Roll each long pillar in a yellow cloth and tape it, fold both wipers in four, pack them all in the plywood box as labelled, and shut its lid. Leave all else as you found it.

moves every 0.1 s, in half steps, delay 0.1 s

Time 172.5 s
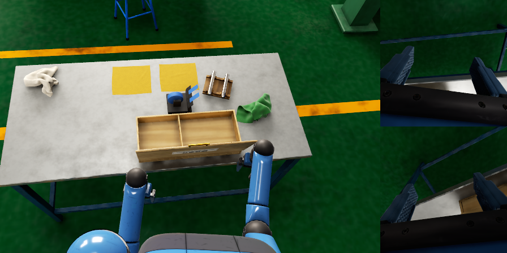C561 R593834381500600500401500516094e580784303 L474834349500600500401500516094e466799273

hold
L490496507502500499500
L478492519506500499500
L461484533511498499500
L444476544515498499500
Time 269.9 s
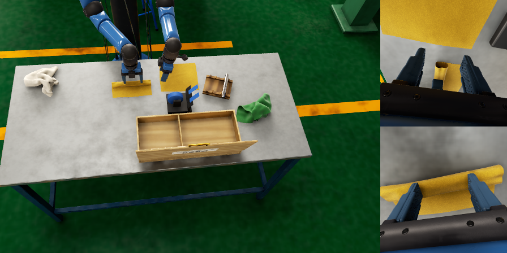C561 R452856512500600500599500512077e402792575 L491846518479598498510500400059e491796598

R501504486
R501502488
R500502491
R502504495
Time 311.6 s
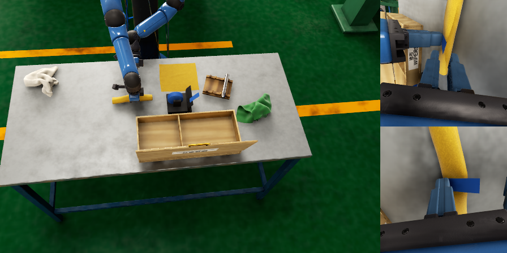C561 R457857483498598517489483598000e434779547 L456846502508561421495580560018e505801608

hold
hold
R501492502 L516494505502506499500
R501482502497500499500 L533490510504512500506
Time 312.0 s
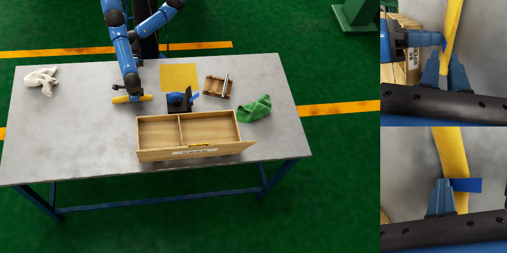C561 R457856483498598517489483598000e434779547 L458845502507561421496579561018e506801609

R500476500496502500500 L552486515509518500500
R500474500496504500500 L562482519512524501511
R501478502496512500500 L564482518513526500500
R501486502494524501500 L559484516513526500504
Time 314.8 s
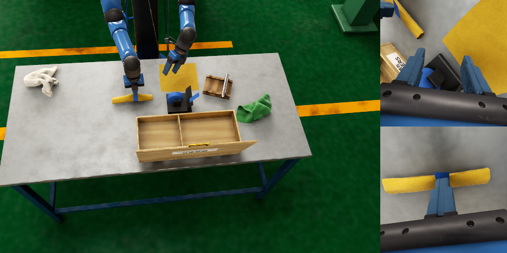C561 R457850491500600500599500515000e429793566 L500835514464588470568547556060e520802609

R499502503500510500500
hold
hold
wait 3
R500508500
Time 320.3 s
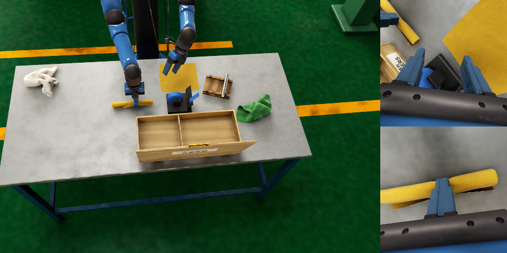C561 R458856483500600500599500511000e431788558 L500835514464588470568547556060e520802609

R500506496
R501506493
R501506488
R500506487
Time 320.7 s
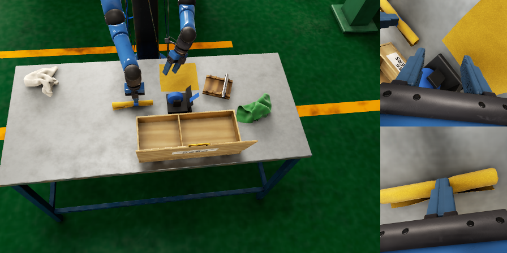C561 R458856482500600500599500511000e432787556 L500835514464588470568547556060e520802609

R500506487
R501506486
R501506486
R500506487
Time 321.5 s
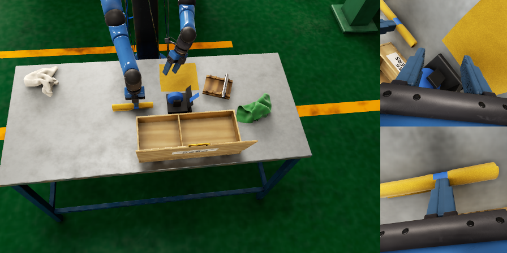C561 R459856476500600500599500511000e433781549 L500835514464588470568547556060e520802609

R500504487
R500504487
R501506486
R500506484
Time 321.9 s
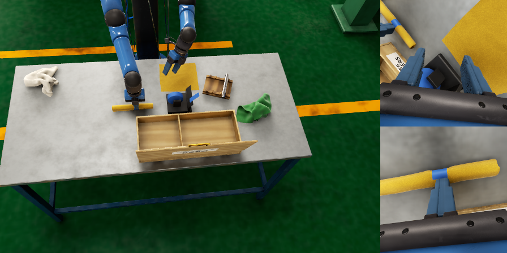C561 R459856473500600500599500511000e434778545 L500835514464588470568547556060e520802609

R499506485
R501506488
R500504491
R499504494
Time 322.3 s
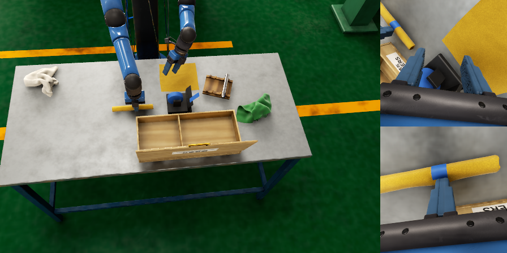C561 R459856470500600500599500511000e435774542 L500835514464588470568547556060e520802609

hold
hold
hold
hold
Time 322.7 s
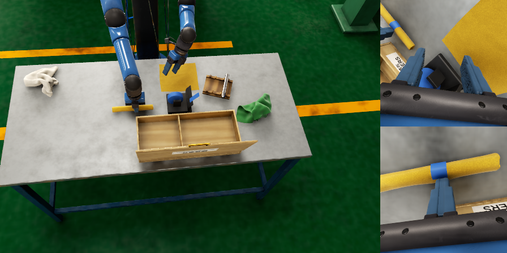C561 R459856469500600500599500511000e435773541 L500835514464588470568547556060e520802609

hold
R500498500 L500496500
R500486500e500486500 L500484500e500486500
R500472500e500470500 L500472500e500470500
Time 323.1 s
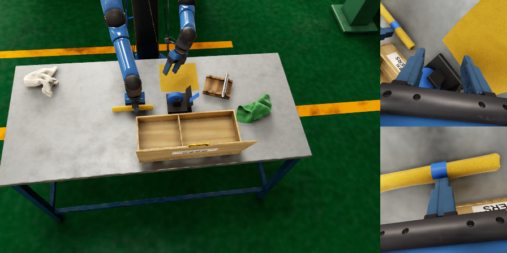C561 R459855469500600501599500511000e435772541 L500834514464588470568547556060e520801609

R500468500e500464500 L500470500e500466500
R499478503e500476500 L499480503e500476500
hold
hold
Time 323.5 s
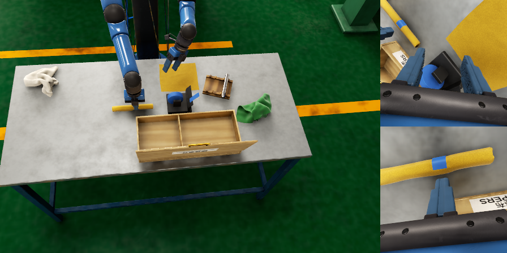C561 R459850469500600500599500511000e435767541 L499829514464588470568547556060e520796609

hold
hold
R500500500
L500498500 B500498500
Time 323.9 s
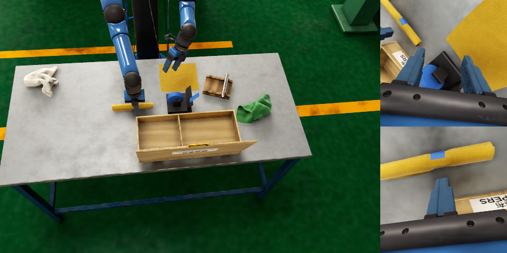C561 R459851469500600500599500511000e435767541 L499829514464588470568547556060e520796609

B500490499
B500481497
B500478497
B500487498
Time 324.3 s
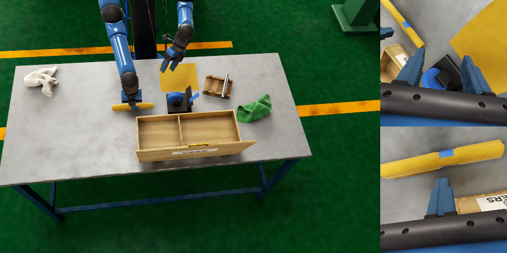C561 R452851468500600500599500510000e428767540 L493829513463588470568547556060e514796608

hold
hold
hold
hold
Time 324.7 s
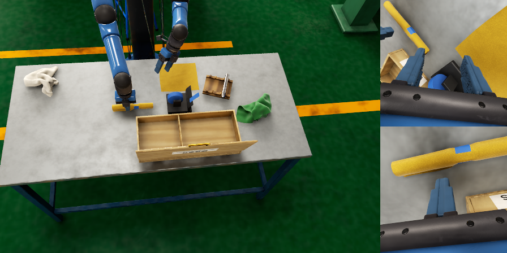C561 R451851468500600500600500510000e427767540 L491829512464588470568547556060e513796608

hold
hold
hold
hold
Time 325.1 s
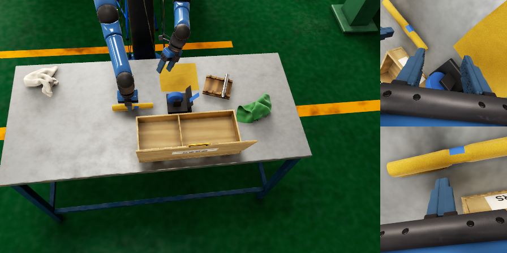C561 R450851468500600500600500510000e427767540 L491829512464588470568547556060e513796608

hold
R508496511500492500510 L524502507501506497500
R511492524500484500517 L543502513501512493497
R510490535500476500500 L562504519501518488500
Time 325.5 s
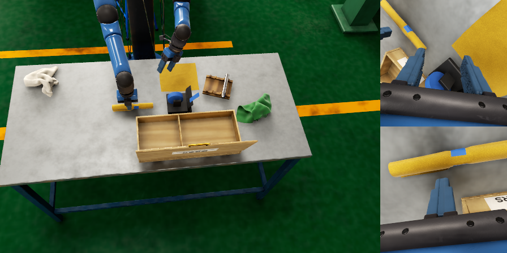C561 R452850470500600500599500516000e427771543 L496829514464589472572545553060e513796608

R510488544498470501528 L578506522500524484500
R515490549500468500500 L585506522501526481500
R517492548500466500510 L589504522503526480500
R520496546500466500500 L592504518501526481500
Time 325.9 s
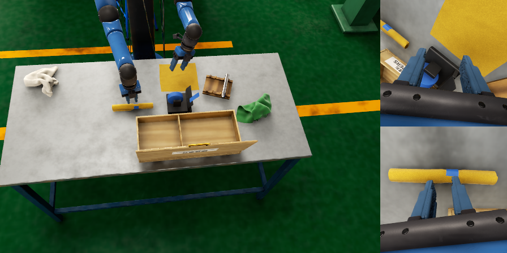C561 R454848480500600499592500539039e426780554 L514831518471593479586535538057e516796607

R522500545501466502509 L593504516501528481500
R524502544501466502500 L591504517504526482500
R524502544500468500509 L589502518504524482500
R522502545500468500500 L590500515503524485497
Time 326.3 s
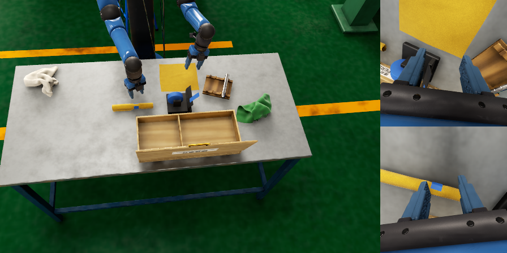C561 R460848490500600499579501561057e426785562 L534832522480597485595523520057e520795604

R524502544500466500509 L590500515503524485500
R527502542502466499500 L593500516503524485500
R529502541502468499509 L593500511503524485500
R529504541500468500500 L591500508506524485500
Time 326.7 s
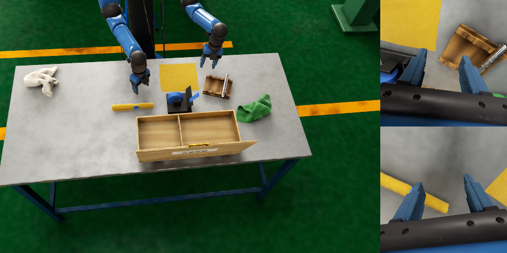C561 R465848499500600500561500579075e426788569 L554832525488599490599513502054e525794600

R529504541500466500507 L590500502506524485500
R531504540500466500500 L589504493506524485500
R533504544501468502503 L583506485509522486500
R535504544501468502500 L566506480508516489500
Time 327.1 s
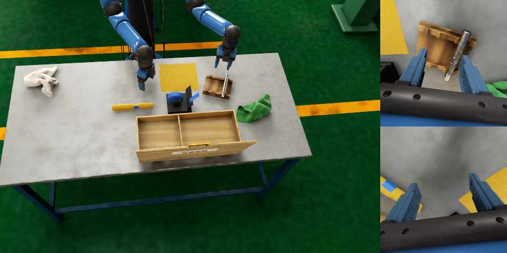C561 R472849508499600499539501592085e427790574 L573833524496600497599503485054e533790592

R538508545502466499504 L549506481507512492500
R543510545502466499500 L524504489
R545510546500468500503
R544514544500468500500
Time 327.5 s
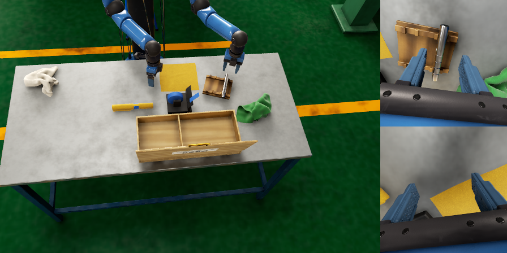C561 R482851518499600500514500599092e429791579 L580834522499600500598501479054e536787588

R543516538500468500503
R541520530500470500500
R539522522501474497500
R533524514501484497500
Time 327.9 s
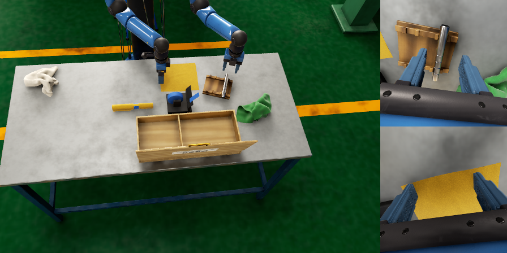C561 R491856525499600500492500600094e433790580 L580834522500600500598500479054e536787588

R522524506
R511516503500500500500
hold
hold
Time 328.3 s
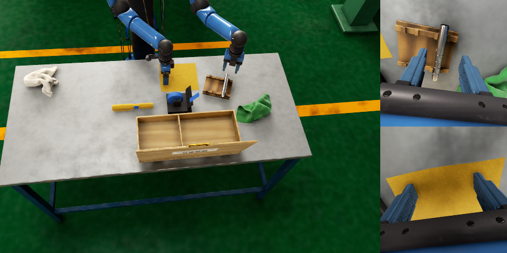C561 R494859526500600500489500599094e435789579 L580834522500600500598500479054e536787588

hold
hold
hold
R497500499
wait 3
